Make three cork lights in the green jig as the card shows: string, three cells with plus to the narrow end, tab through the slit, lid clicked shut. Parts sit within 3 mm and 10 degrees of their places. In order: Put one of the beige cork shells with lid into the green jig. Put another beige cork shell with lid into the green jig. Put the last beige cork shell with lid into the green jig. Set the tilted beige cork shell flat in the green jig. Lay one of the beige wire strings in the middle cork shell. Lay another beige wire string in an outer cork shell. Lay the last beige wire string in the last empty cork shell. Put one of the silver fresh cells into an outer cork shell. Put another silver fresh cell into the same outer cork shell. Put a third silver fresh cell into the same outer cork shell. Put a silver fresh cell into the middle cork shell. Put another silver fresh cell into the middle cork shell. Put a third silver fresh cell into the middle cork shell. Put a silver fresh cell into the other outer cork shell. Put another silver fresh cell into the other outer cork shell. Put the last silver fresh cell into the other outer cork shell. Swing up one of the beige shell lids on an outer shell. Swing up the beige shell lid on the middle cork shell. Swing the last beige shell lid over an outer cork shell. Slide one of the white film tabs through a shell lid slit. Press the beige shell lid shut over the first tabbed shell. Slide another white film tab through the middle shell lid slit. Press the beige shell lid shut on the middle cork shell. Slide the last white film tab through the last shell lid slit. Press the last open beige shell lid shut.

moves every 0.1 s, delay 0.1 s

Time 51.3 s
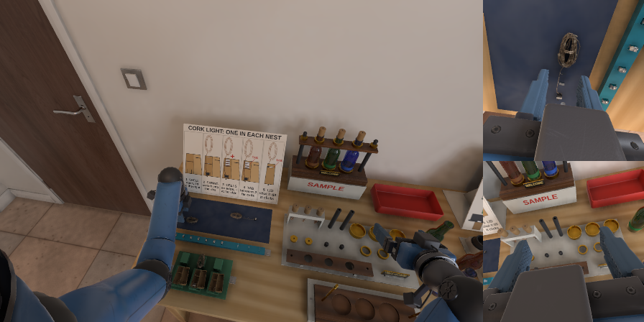C547 R600644323515557581598500482094e549657227 L442711374499600500484500401040e447648294

L500500499500500500500
L501501500
L505503499
L509505498
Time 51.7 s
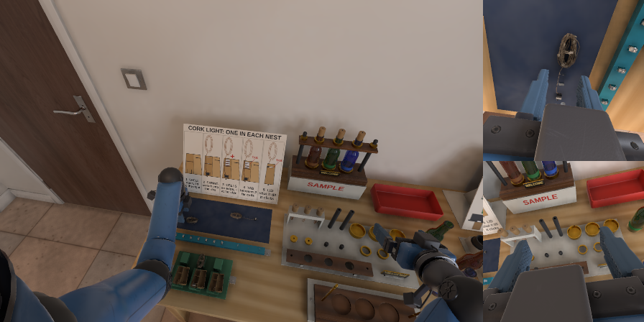C547 R600644323515557581598500482094e549657227 L443711373499600500484500401040e447648293

L512509497
L513512497
L509512497
L504511499
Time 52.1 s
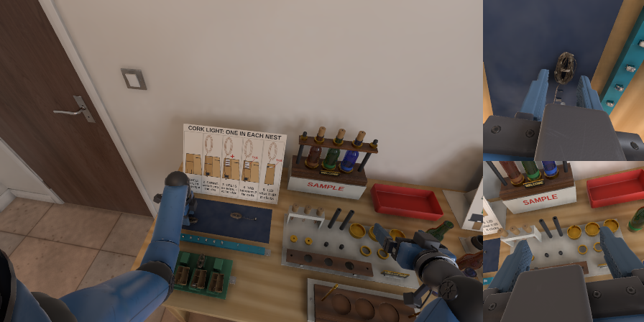C547 R600644323515557581598500482094e549657227 L447716372499600500484500401040e448649293

L501506500
hold
L500500499500500500481
hold
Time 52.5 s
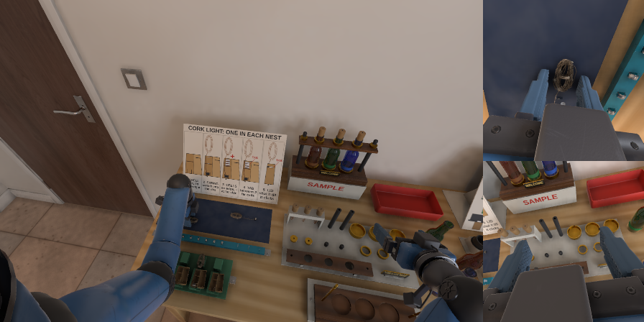C547 R600644323515557581598500482094e549657227 L448717372499600500484500401040e449649293

L500500500
hold
hold
hold
hold
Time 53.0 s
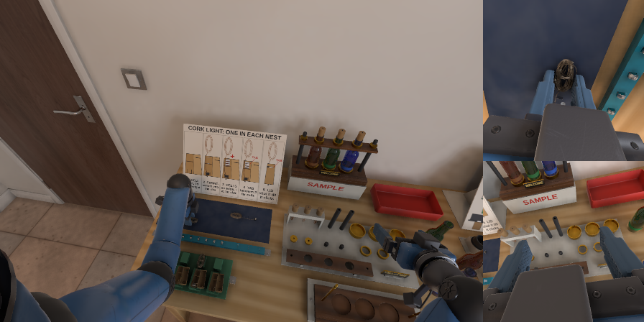C547 R600644323515557581598500482094e549657227 L448717372499600500484500401026e449649293

hold
L500494500
L500486499500499500500
L501477493500493500500
L501472486500484500500
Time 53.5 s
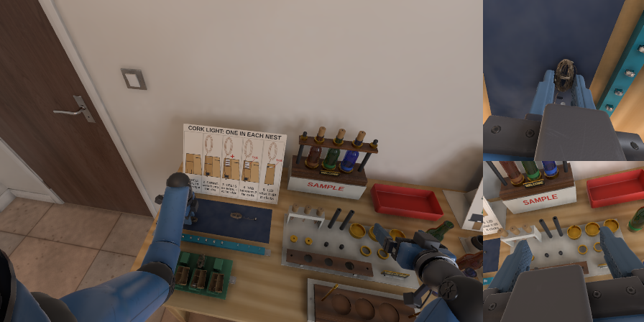C547 R600644322515557581598500482094e549657227 L448713372499600500486500401026e449650291

L502480478500473500500
L502491470500465500500
L503498466499461500500
L503499467499460499500
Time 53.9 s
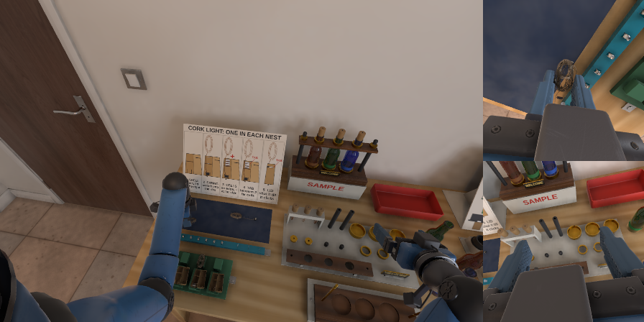C547 R600644323515557581598500482094e549657227 L448706361499600500529501404026e449654280

L502499467500460499500
L502499467500461500500
L503500467500461500500
L503500467500461500500
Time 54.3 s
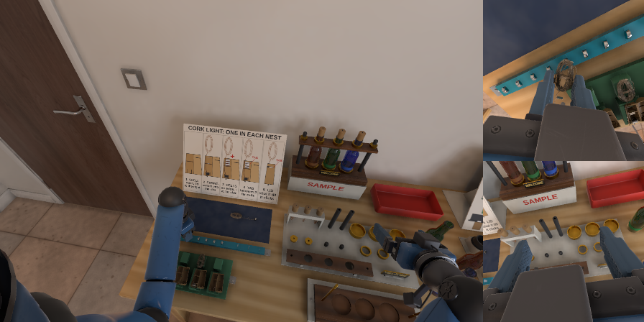C547 R600644323515557581598500482094e549657227 L450706347500600500578500437026e449657265

L501502466500466500500
L500504467499473499500
L499505475499484499500
L498505484500493500500
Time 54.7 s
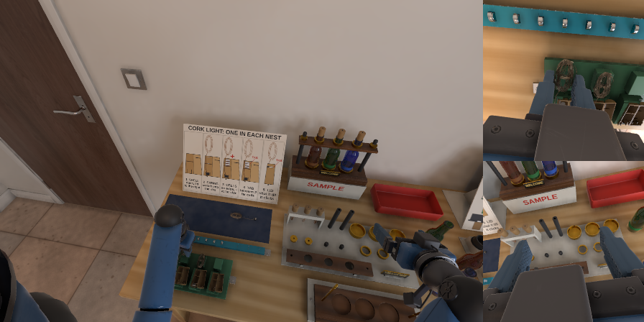C547 R600644323515557581598500482094e549657227 L450707332500600500598500479026e449658252

L499503492
hold
hold
L500502501
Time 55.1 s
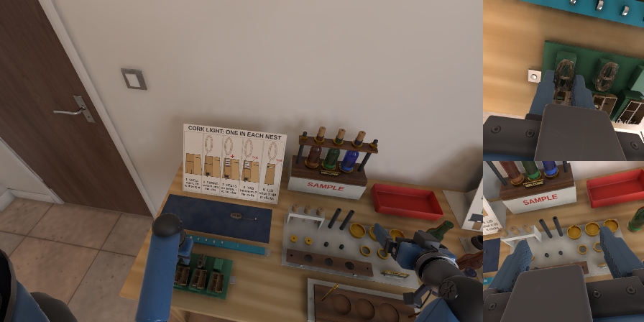C547 R600644323515557581598500482094e549657227 L450708329500600500598500482026e449658250

L500503501
L500505500
L500507500
L500505501
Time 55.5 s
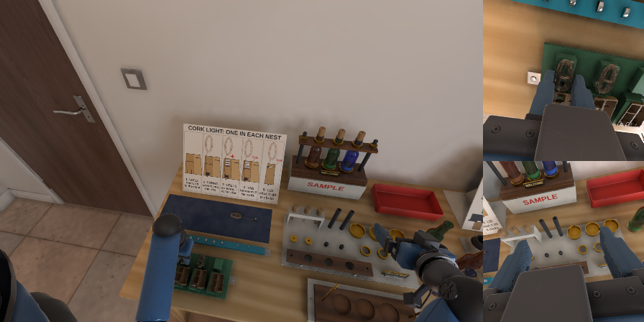C547 R600644323515557581598500482094e549657227 L450710329500600500598500482026e449658250

L500502502
hold
L500501501
hold
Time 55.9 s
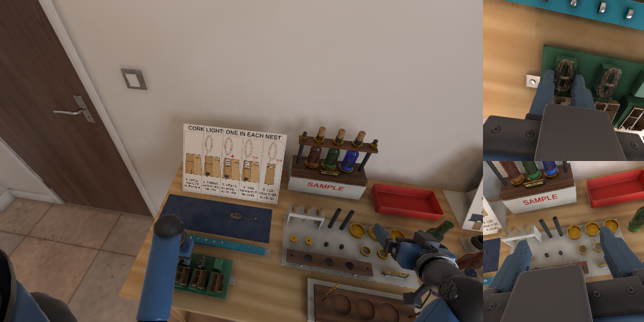C547 R600644323515557581598500482094e549657227 L450711330500600500598500482026e449658250

hold
L500500501500500500510
L500500501500500500508
hold
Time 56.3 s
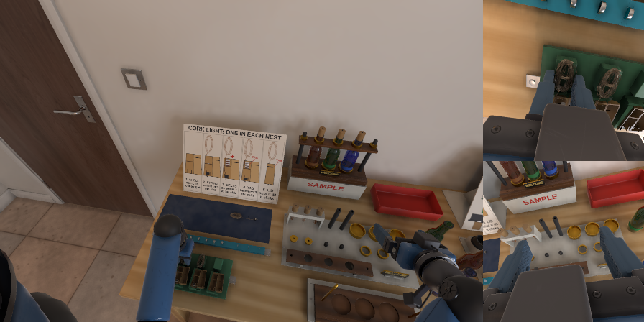C547 R600644323515557581598500482094e549657227 L450711330500600499598500482026e449658250

hold
L500499500
L500494499
L501489500500499500500
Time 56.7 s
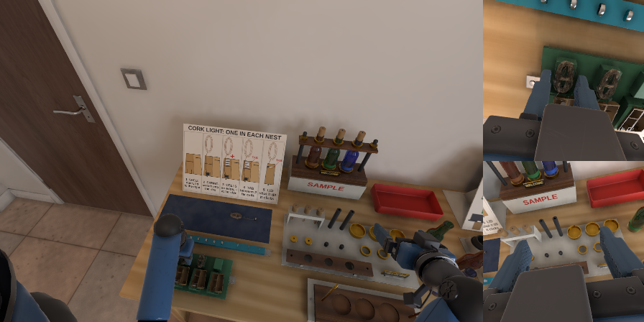C547 R600644323515557581598500482094e549657227 L450710330500600500598500482034e449658250

L508485506500493500500
L516484514500486500506
L526489523500477500500
L534496530499469500500
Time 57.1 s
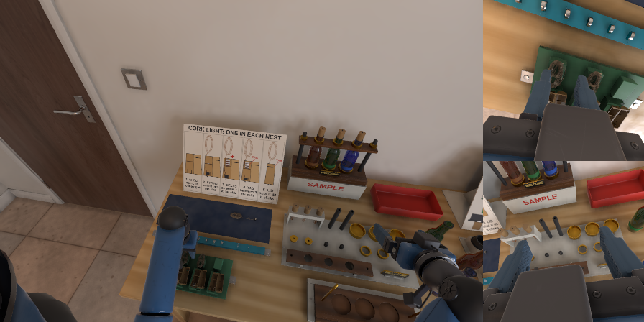C547 R600643323515557581598500482094e549657227 L456704336500600500600500503034e449658257

L538500532499466500500
L539500533500466500500
L538500533500466499500
L538499532500465499500
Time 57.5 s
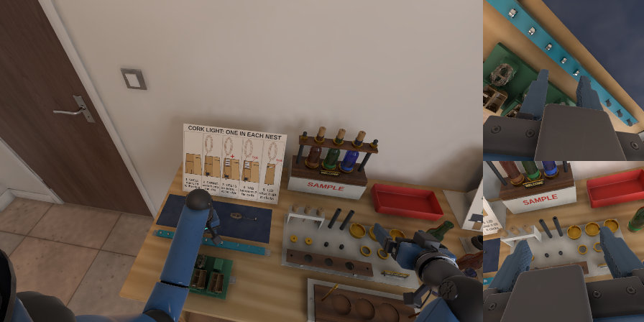C547 R600644323515557581598500482094e549657227 L473704350500600499585501552040e454655274

L538499532500465500500
L538500533501466500500
L538501533501466499500
L537503532500468499500
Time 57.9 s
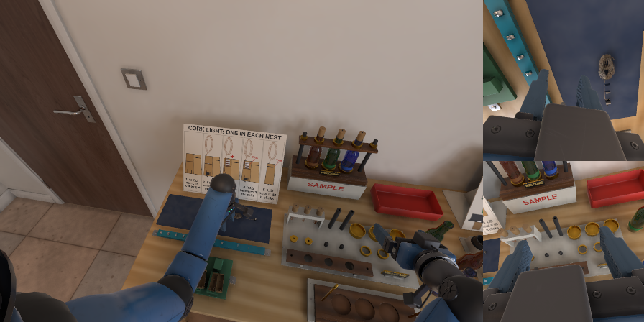C547 R600644323515557581598500482094e549657227 L490705365500600499548500588040e462649290

L532508528500477499500
L526513522501486500500
L516513515501492500500
L509509508
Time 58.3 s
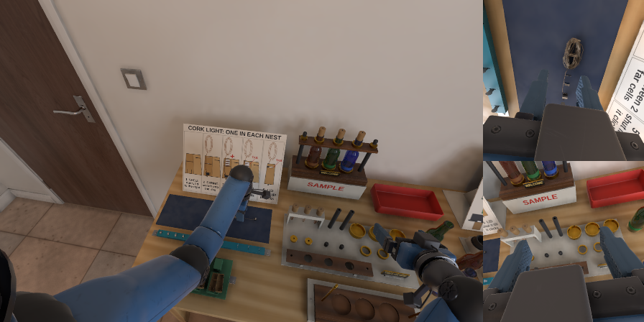C547 R600644322515557581598500482094e549657227 L502709374500600499524501597040e470641302

L504505503
hold
L499500500
hold
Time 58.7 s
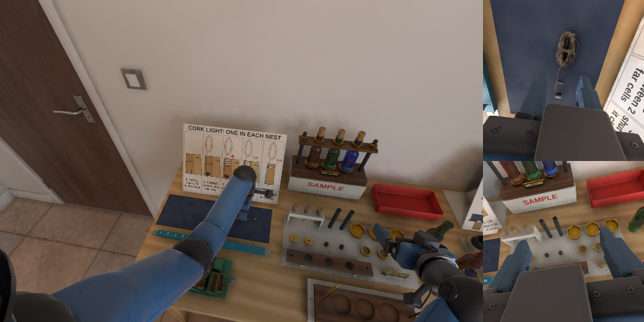C547 R600644323515557581598500482094e549657227 L503711375501600500524500597040e471640303

hold
hold
L495503501
L490506501
L487509501500499500500
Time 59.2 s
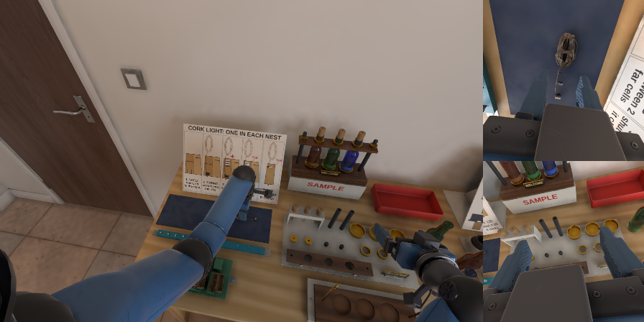C547 R600644323515557581598500482094e549657227 L501712376501600500524500597040e470640303

L487512502
L491512502
L496509501
L499505500
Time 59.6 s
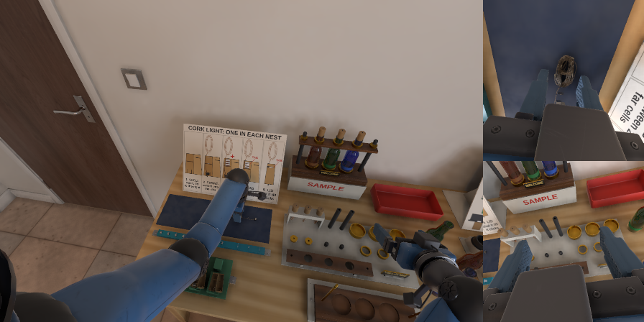C547 R600644323515557581598500482094e549657227 L497717376501600500523500597040e468640304

hold
L500500500
L500500500500500500481
hold
hold
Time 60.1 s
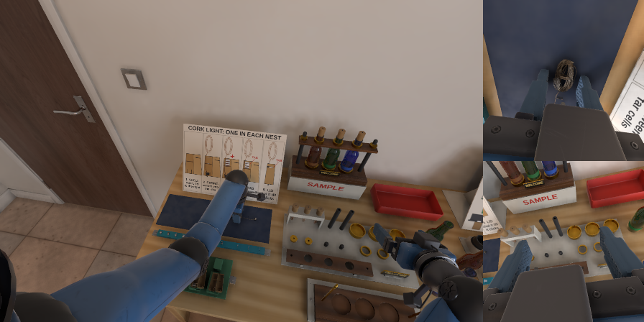C547 R600644323515557581598500482094e549657227 L497717377501600500523500597040e468640304

hold
hold
hold
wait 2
L500494500
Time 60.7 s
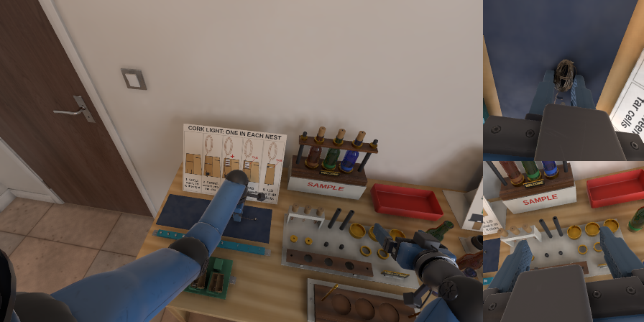C547 R600644323515557581598500482094e549657227 L497717377501600500523500597026e468640304

L500486499500501500500
L498476493500507500500
L494472484500514500500
L490480471500525500500
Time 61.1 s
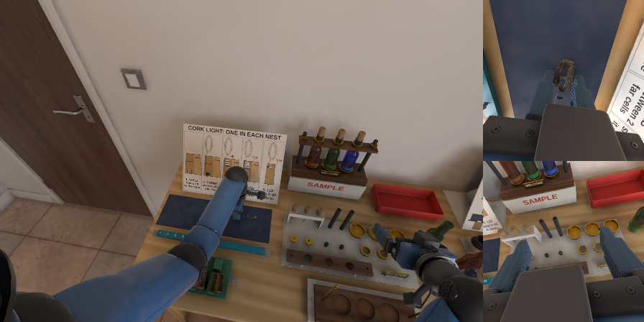C547 R600644322515557581598500482094e549657227 L496708373501600500533499594026e466644298

L486491461500535500500
L484498456499540500500
L484500456499540501500
L485500457500540501500
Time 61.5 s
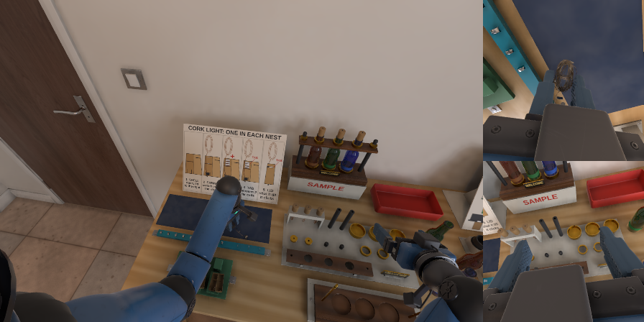C547 R600643323515557581598500482094e549657227 L489706356501600500578499562026e460653281

L485500457500540500500
L485499457500540500500
L485500457500539500500
L486502459500533501500
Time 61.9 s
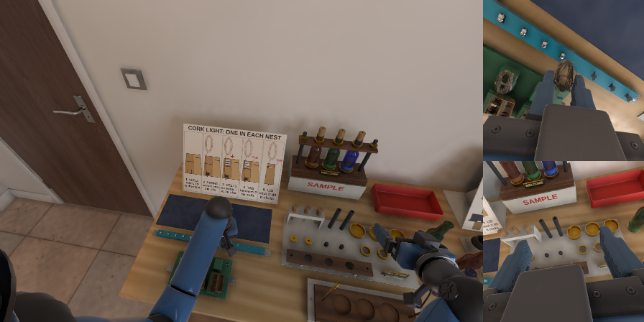C547 R600644323515557581598500482094e549657227 L483706337501600500600499506026e453657263

L488504463499525501500
L493505473499514500500
L497505484500505500500
L499504493
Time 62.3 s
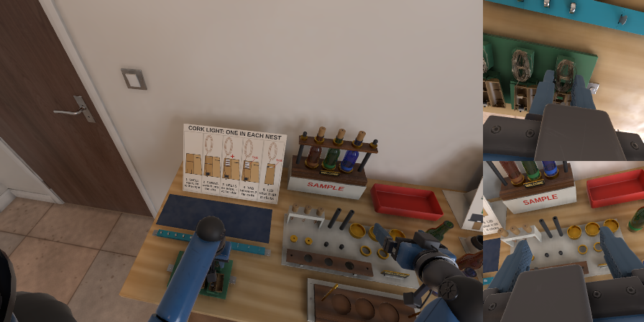C547 R600643323515557581598500482094e549657227 L479708325500600500598500482026e448658252

hold
L500500500
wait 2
L500501500
L500503500
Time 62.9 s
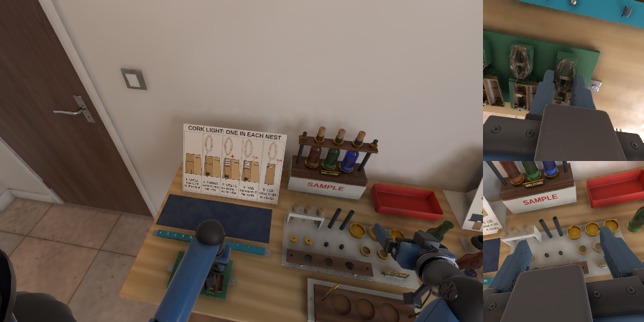C547 R600644323515557581598500482094e549657227 L479708324500600500598500482026e448658251

L500506500
L500507500
L500505501
L500501502
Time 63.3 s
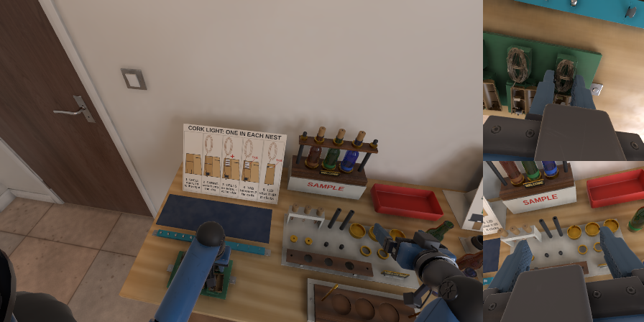C547 R600644323515557581598500482094e549657227 L479711324500600500598500482026e448658251

L500501502
hold
hold
hold
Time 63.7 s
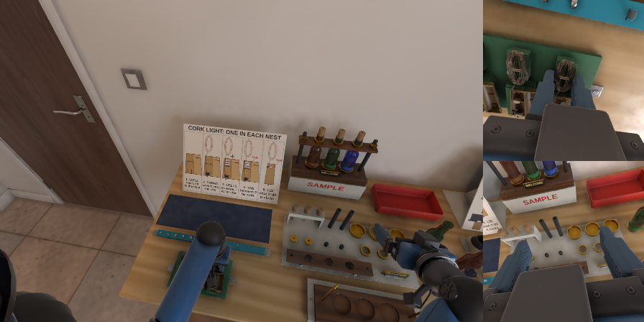C547 R600644323515557581598500482094e549657227 L479711325500600500598500482026e448658251

L500500500500500500510
L500500500500500500508
hold
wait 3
L500497500
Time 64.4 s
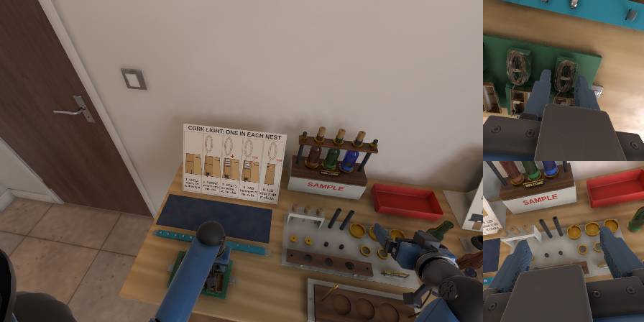C547 R600644323515557581598500482094e549657227 L479711325500600500598500482034e448658251

L500492500
L501488503499492500500
L502488508499479500500
L502492512498468500485
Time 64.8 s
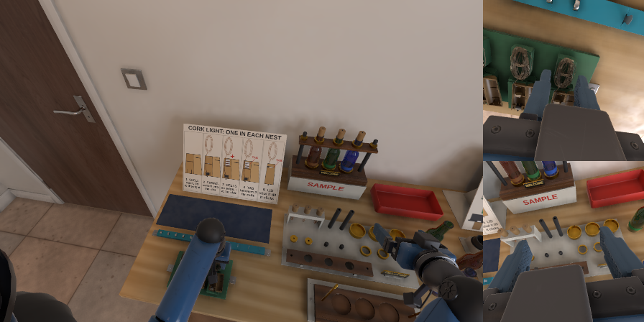C547 R600643323515557581598500482094e549657227 L479707326500600499600500497034e449658253

L503496514497462499500
L503499515498459499500
L503499515498458500500
L503499515498458499500
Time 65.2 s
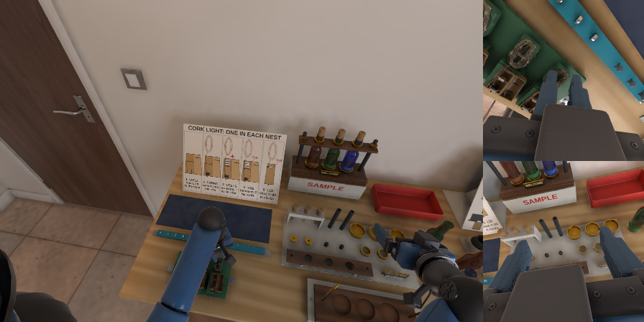C547 R600644323515557581598500482094e549657227 L481706332502600496584500554019e452657260

L503500515498458498500
L503500516499459498500
L504501517499459498500
L504506519500467498500
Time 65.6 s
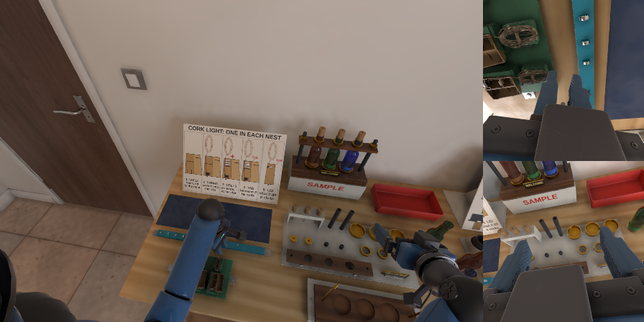C547 R600644323515557581598500482094e549657227 L482706340508600497536500593019e453657266

L504515520500481499500
L503518516500492500500
L501515508
L500509503
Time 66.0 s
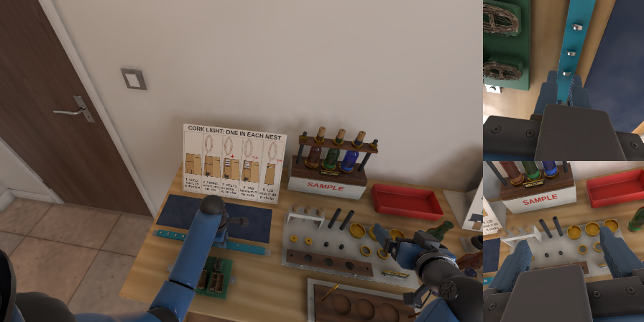C547 R600644322515557581598500482094e549657227 L483713346509600498518500598019e454656271

L500503500
hold
hold
hold
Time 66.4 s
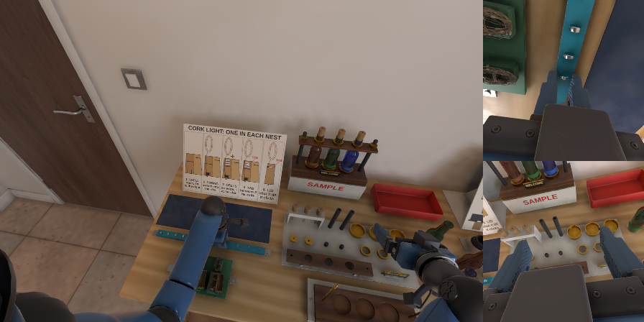C547 R600644323515557581598500482094e549657227 L484714346509600499518500598019e454656271

L500500500500500500490
hold
hold
hold
hold
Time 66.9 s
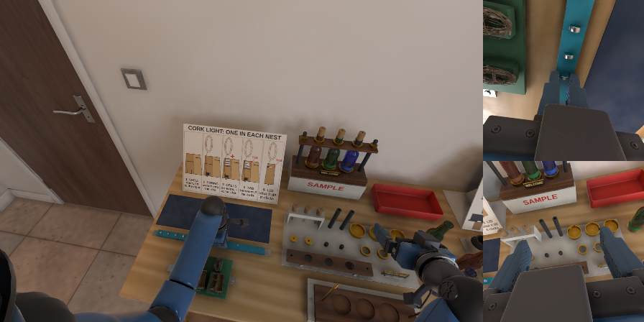C547 R600644323515557581598500482094e549657227 L484714346509600499518500598011e454656271

hold
hold
L500493500
L500487499500502500500
L499483494500513501500
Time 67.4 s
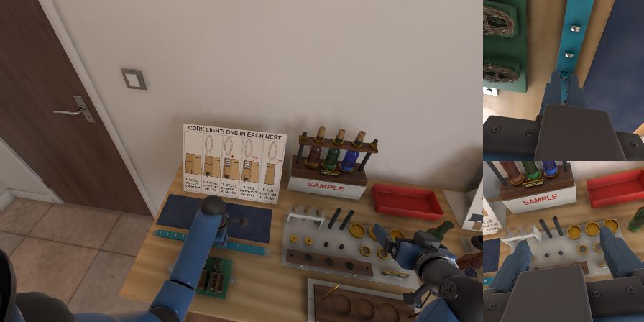C547 R600644323515557581598500482094e549657227 L484711346509600499519500598011e454656271

L497482486500526501500
L496488482501536502500
L496495480501541502500
L496498478501543502500
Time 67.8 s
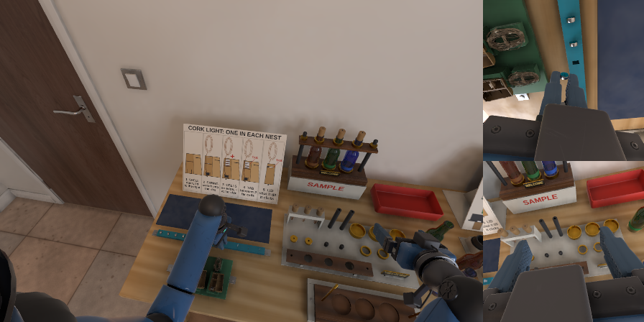C547 R600644323515557581598500482094e549657227 L482706339505600496564500577011e453657266

L496498479502544501500
L495498479502544501500
L496499479502544501500
L496499479502542501500
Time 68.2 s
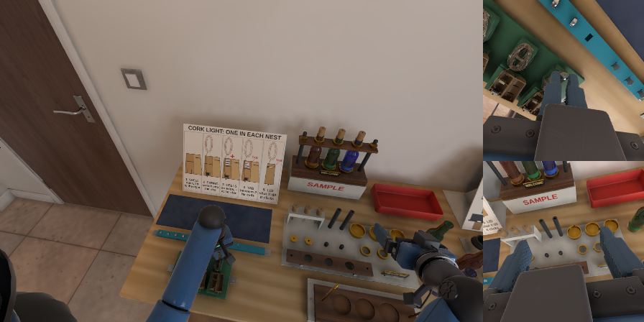C547 R600644323515557581598500482094e549657227 L480705330501600498598500521011e450658257

L496499479502538500500
L497500482501525500500
L498502486500510500500
L498502492500503500500
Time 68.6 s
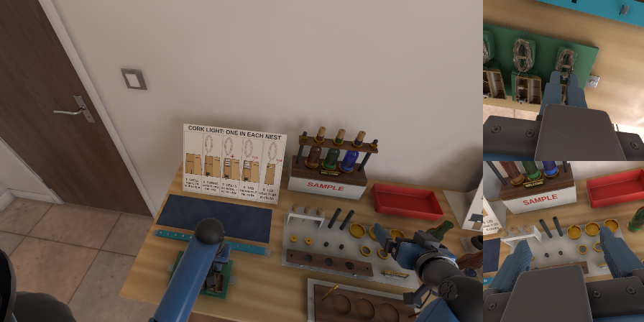C547 R600643323515557581598500482094e549657227 L479705322500600500598500483011e447658250

hold
L500500500
hold
L500499499
L499499494
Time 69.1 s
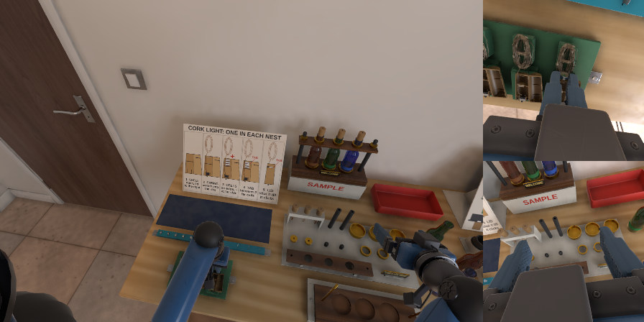C547 R600644323515557581598500482094e549657227 L479705321500600500598500482011e447658248

L498500489
L498503486
L498505486
L499507491
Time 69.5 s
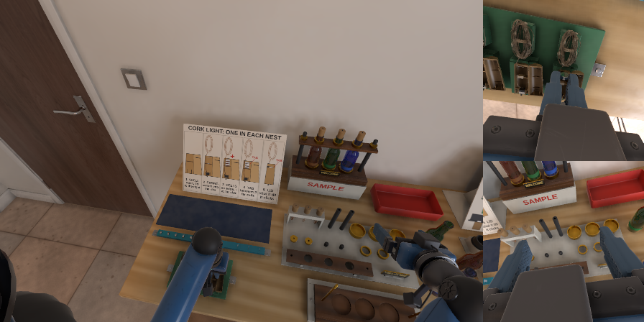C547 R600644323515557581598500482094e549657227 L478707316500600500598500482011e444657244

L500508497
L500506500
L500503500
L500502500
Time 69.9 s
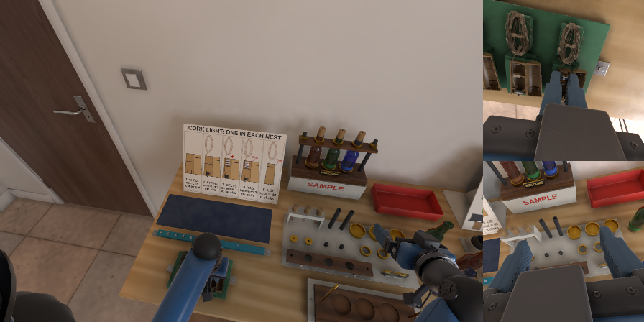C547 R600644323515557581598500482094e549657227 L478709315500600500598500482011e444657243

hold
hold
hold
hold
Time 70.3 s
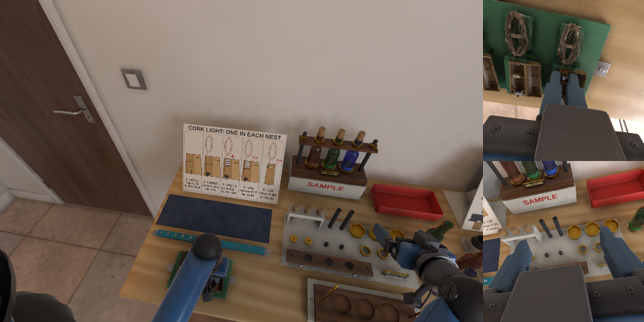C547 R600644323515557581598500482094e549657227 L478709315500600500598500482011e444657243

L500500500500500500504
hold
L500497500500499500500
L500492501500498500500
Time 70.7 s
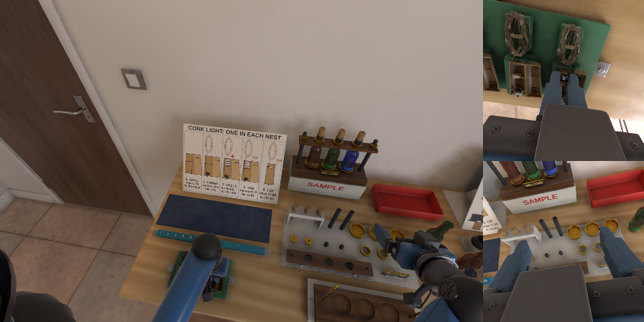C547 R600644323515557581598500482094e549657227 L478709315500600500598500482015e444657243

L499490506499491500500
L498493514499477500500
L498496520498466500504
L498498524498461500500
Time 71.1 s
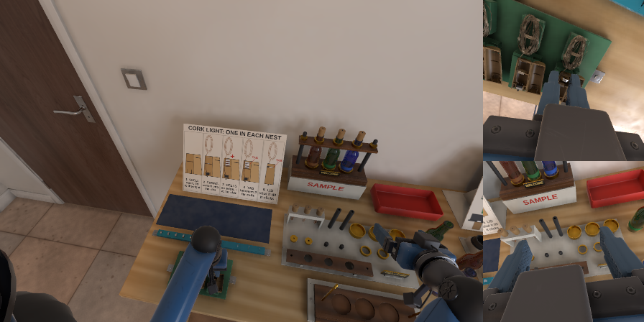C547 R600643323515557581598500482094e549657227 L477706320500600498599500513019e447658248

L498499525498460499500
L498500525498459499500
L498500524498459499500
L498499524498459499500
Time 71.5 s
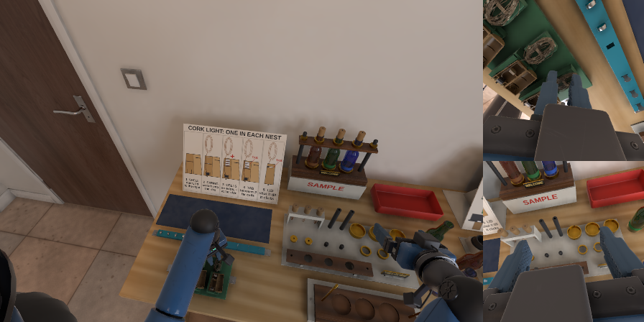C547 R600644323515557581598500482094e549657227 L476706331504600496573500568019e450658258

L498500526499459498500
L499502527500460498500
L500506526500467499500
L501513523500481499500
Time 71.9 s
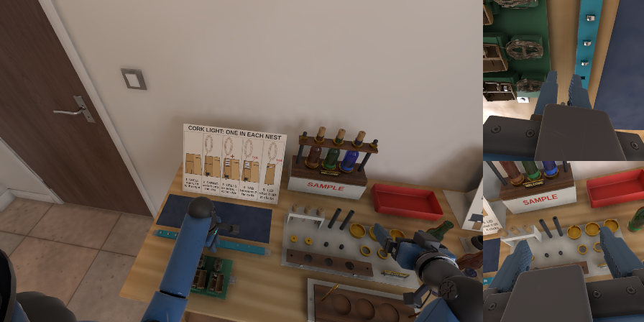C547 R600644323515557581598500482094e549657227 L476707343508600498524500597019e452657267

L502517517500493499500
L501515509
L500510503
hold
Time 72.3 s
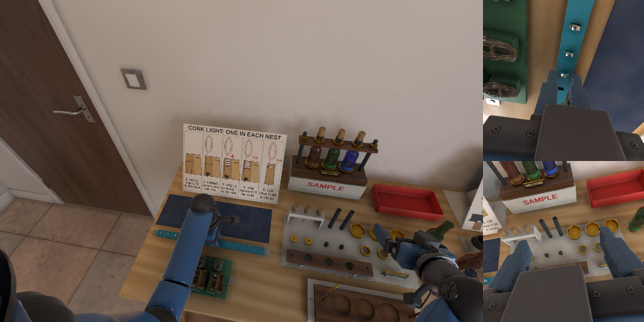C547 R600644322515557581598500482094e549657227 L476713348509600498518500598019e453656271

hold
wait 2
L500500500500500500491
hold
L500500500
